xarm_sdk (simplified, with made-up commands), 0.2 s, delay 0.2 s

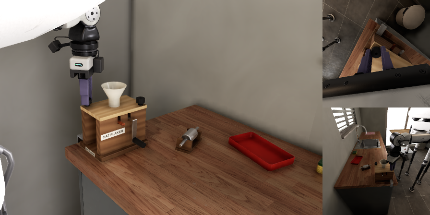R 786 161 959, -1 0 -100, 96 27 -1, 22. Base. Camera 102 -248 1261, 89 26 -38, 30 -95 5
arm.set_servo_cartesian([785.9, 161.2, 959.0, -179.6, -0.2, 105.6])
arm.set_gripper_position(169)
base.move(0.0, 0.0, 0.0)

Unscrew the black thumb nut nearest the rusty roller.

arm.set_servo_cartesian([786.9, 161.4, 958.9, -179.3, 0.2, 126.3])
arm.set_gripper_position(262)
base.move(0.0, 0.1, 0.0)
